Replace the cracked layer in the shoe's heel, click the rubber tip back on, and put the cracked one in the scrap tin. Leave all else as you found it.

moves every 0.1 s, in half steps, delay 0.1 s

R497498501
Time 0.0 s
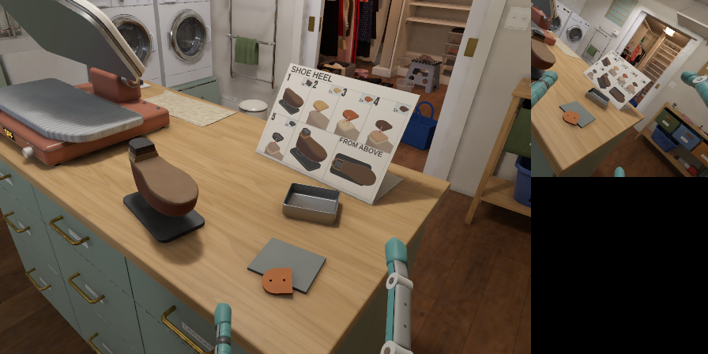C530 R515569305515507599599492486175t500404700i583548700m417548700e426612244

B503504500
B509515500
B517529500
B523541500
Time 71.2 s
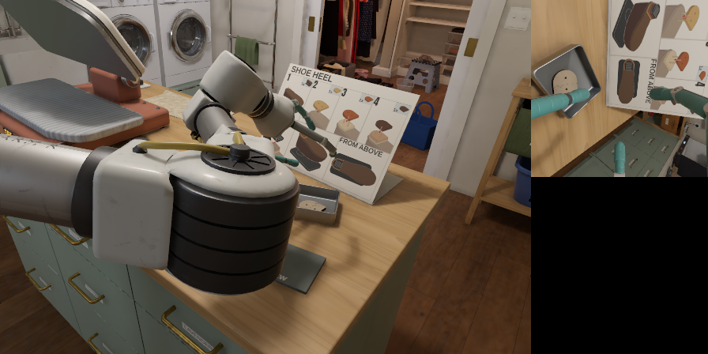C530 R529589437558564550570429510090t500449699i544526699m456526699e491543310

hold
hold
hold
hold
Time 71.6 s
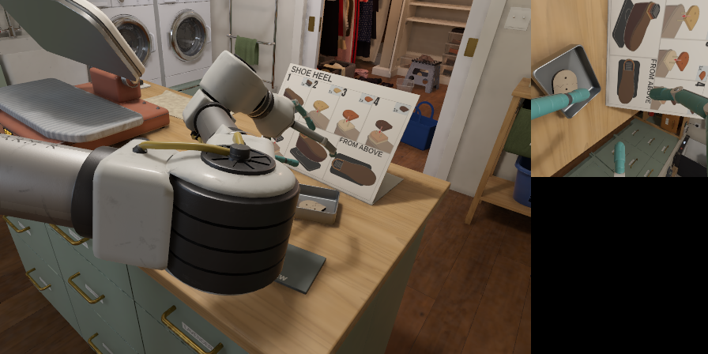C530 R529589437558564550570429510090t500449699i544526699m456526699e492543310

done
